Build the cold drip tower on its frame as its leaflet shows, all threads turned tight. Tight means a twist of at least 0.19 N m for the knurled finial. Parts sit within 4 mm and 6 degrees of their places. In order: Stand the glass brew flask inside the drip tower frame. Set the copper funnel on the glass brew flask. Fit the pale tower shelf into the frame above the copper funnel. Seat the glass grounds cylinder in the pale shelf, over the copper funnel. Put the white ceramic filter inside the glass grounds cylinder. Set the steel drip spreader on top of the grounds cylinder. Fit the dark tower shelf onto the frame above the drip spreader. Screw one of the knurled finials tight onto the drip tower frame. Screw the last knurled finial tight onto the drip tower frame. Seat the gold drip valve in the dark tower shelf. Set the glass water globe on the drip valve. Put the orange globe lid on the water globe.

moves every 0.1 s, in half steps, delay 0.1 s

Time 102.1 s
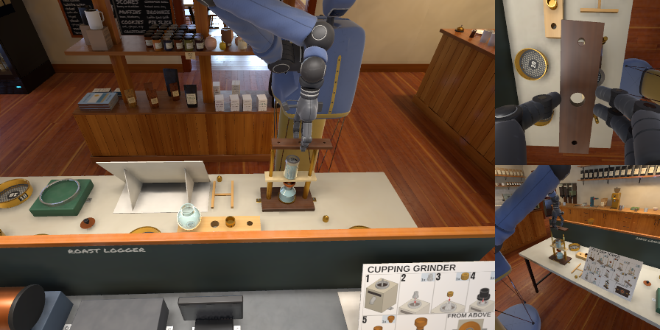C541 R548645457501600499499501600051t500463676i515536678m485536678e467534527

R496520502
R500508503
R501500506
hold
hold
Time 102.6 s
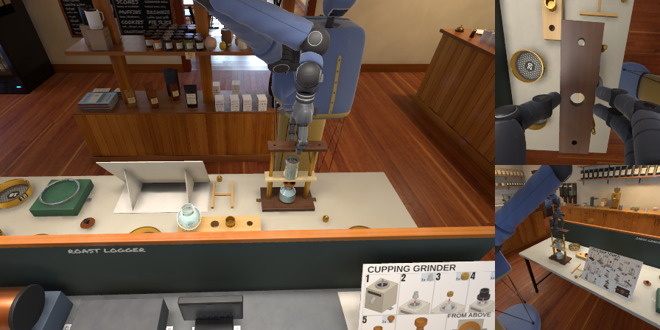C541 R546649458500600500497500600051t500463676i515536678m485536678e465536527

hold
hold
hold
R503496502
R506494502
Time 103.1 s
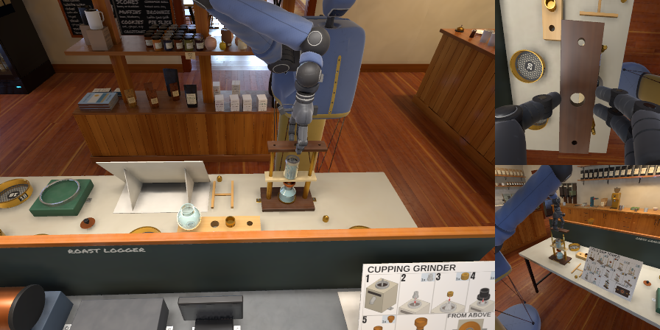C541 R546649458500600500497500600051t500463676i515536678m485536678e465536527

hold
hold
hold
R501498520
R501498537500498500500e483500517
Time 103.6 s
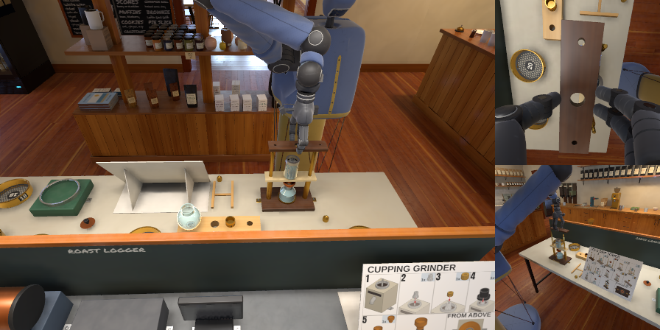C541 R547649458500600500497500600051t500463676i515536678m485536678e465536527

R500496546
R501498544
R501508530500500500500
R501514516
hold
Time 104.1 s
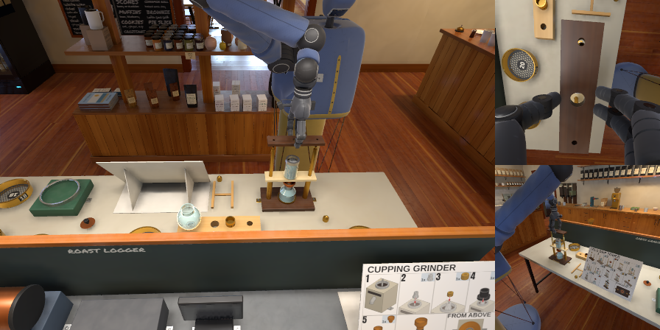C541 R546651468500600500496500600051t500463676i515536678m485536678e461536531

R503500502
hold
hold
hold
hold
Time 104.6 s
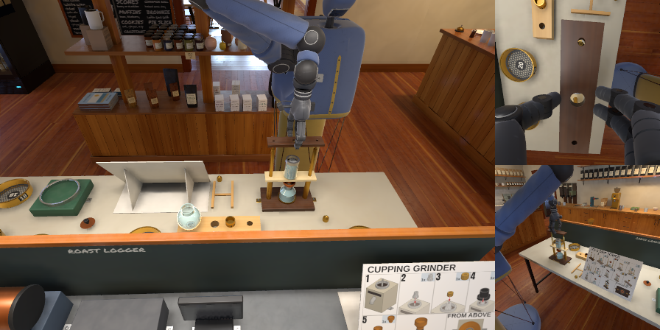C541 R546651468500600500496500600051t500463676i515536678m485536678e460537531

hold
R500498503
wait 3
R502498501
R502502501
R503506502
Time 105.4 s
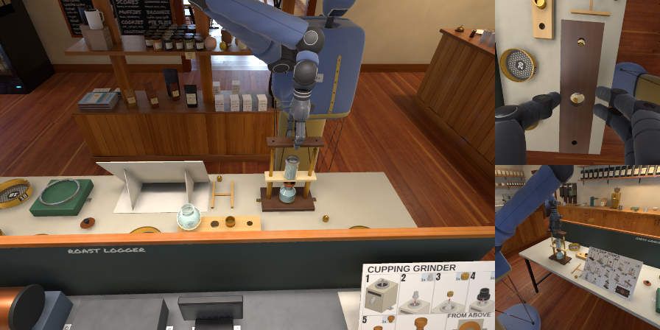C541 R546652468500600500496500600051t500463676i515536678m485536678e460537531

R503508502
R503508502
R502508504
R502506504
R500506503
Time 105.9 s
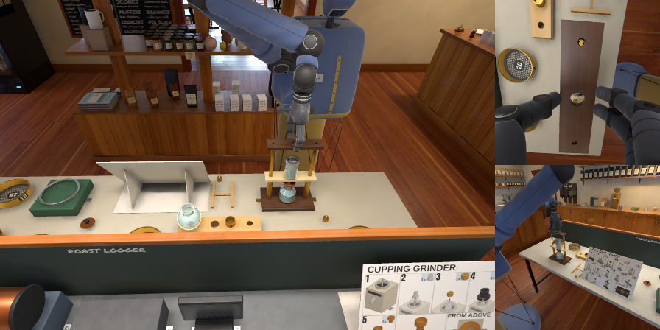C541 R546655468500600500496500600051t500463676i515536678m485536678e460538530

R502506501
R502508501e500504497
R500496503e496504499
hold
hold
